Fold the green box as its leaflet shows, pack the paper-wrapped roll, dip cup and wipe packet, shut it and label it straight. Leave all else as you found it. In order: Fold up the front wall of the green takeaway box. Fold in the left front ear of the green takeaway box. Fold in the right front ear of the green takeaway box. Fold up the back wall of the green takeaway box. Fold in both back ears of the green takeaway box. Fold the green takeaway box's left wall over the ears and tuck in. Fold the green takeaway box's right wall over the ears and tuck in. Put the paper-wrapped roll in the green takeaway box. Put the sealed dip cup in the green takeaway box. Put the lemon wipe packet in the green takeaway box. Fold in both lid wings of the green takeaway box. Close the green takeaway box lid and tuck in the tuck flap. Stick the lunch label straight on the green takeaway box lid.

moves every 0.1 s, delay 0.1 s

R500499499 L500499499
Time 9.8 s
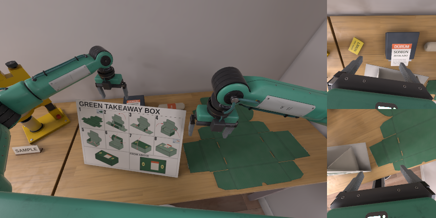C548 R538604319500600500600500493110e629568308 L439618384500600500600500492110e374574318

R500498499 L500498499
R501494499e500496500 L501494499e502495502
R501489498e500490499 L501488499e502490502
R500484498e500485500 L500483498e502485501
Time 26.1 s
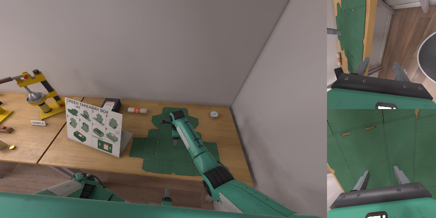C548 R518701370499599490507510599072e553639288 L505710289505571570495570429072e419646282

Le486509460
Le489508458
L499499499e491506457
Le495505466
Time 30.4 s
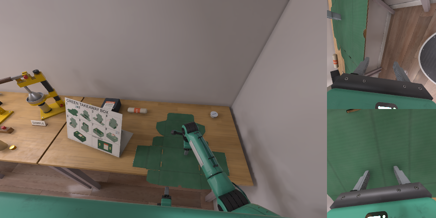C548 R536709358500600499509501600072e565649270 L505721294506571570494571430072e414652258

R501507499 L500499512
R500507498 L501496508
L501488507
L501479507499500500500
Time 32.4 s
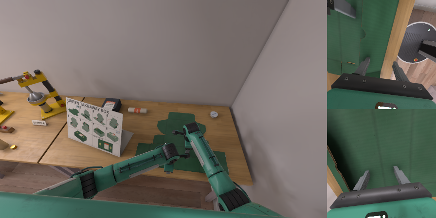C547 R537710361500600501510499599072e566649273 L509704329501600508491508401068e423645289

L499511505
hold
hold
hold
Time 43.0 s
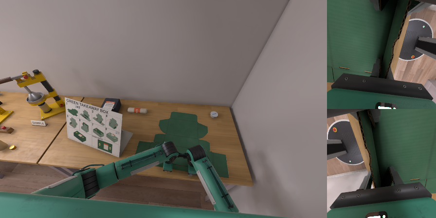C548 R538707324500600500514500599039e572655236 L508708327500600500485500401011e424644289

R500499499500500500469
hold
hold
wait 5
R500499501500499500540 L500500500501500500540
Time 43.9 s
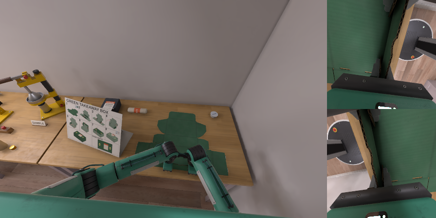C548 R538707324500600500514500599012e572655236 L508708328500600499486499401011e424644289

R500499502500499500540 L500500502501500500540
R501500506500500500540 L501499505500500500540
R501500510500500500531 L502498509500500500529
R501499512 L502499511
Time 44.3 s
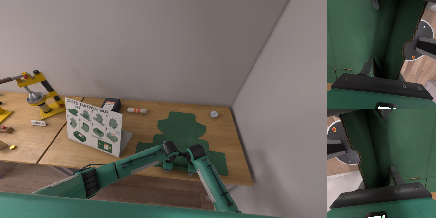C548 R538708326500600500514500599066e572655238 L508708330500600500486500401052e424644290

R502498511 L502498511
R502491508 L501491507
R501481503 L500481503500499499500
R499468500 L499468500
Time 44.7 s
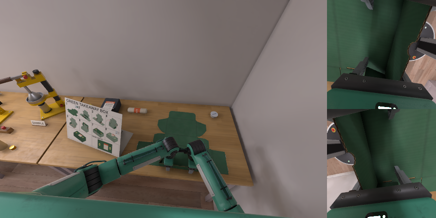C548 R539705330500600500513501599076e572655242 L509706333500600500486500401076e426642292

R499458500e497500507 L499458499500500500500
R501458506 L494458502
R503466515 L488466507
R505480529 L479481515
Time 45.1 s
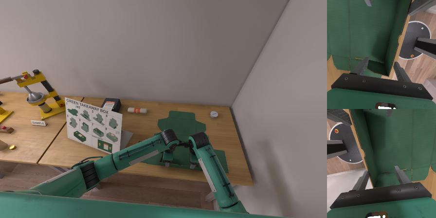C547 R539689333500600500514500599076e572654246 L507689335500600500487500401076e423640295

R508492540 L471492521
R510498545 L467499527
R509502542 L468503528
R508509534 L472509531
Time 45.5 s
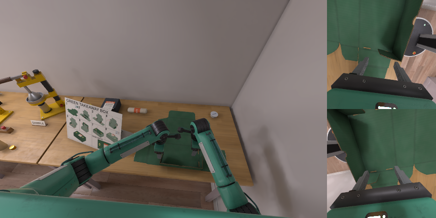C548 R543686349500600499513501599076e572651260 L495687344500600500487500401076e415636298

R508515526e496493520 L477514535
R507518520 L480518539
R507520518 L482520540
R506520517 L483520539
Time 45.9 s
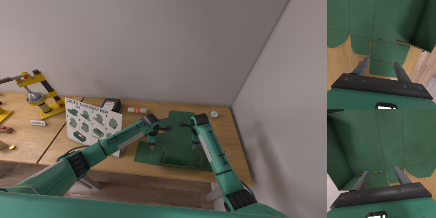C548 R546693361500600499513501599076e571648271 L485694361500600500487500401076e412633302

R506519515 L484519536
R504514511 L487514528
R503509507 L492509518
R501503503 L496503508
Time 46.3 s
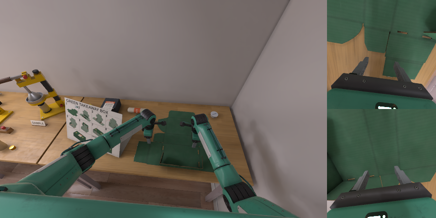C548 R548701367500600499513501599076e571646275 L479701375500600499487499401076e416630306

hold
hold
R500499498
R501500499501501500460 L500500499500500500460
